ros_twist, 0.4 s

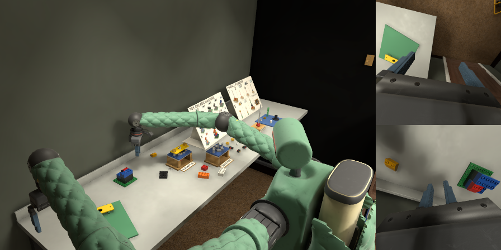R 956 13 105, 0 0 -100, -61 79 0, 26. L 563 696 317, 0 0 -100, 0 100 0, 110. Base. Camera -234 1013 1009, 57 -70 -43, -77 -64 2

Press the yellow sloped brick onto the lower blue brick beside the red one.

right_twist: {linear: {x: 0.029, y: -0.151, z: -0.029}, angular: {x: 0.00, y: 0.00, z: 0.72}}
right_gripper: {position: 0.026}
left_twist: {linear: {x: 0.000, y: -0.001, z: 0.000}, angular: {x: 0.00, y: 0.00, z: 0.00}}
left_gripper: {position: 0.110}
cmd_vel: {linear: {x: 0.000, y: 0.000}, angular: {z: 0.000}}
